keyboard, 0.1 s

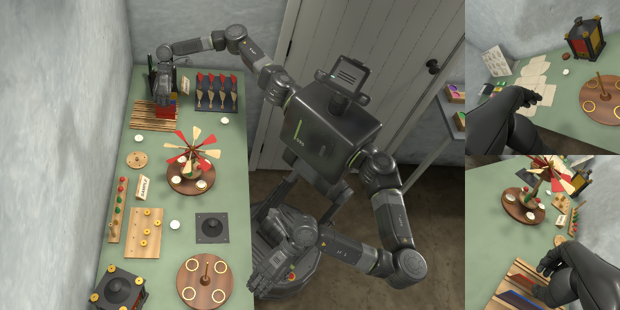R -150 1388 1249, 0 100 7, -3 7 -100, 20, tips 15 30 124, 21 64 126, 4 65 125, -13 65 122, -27 67 109. L 222 1234 433, 0 100 0, 74 0 67, 96, tips 15 12 123, 21 -106 124, 4 -106 125, -13 -107 122, -28 -104 102. Base. Camera 1521, 8 81 57, 99 -10 0

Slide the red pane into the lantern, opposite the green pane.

R> f6 x1
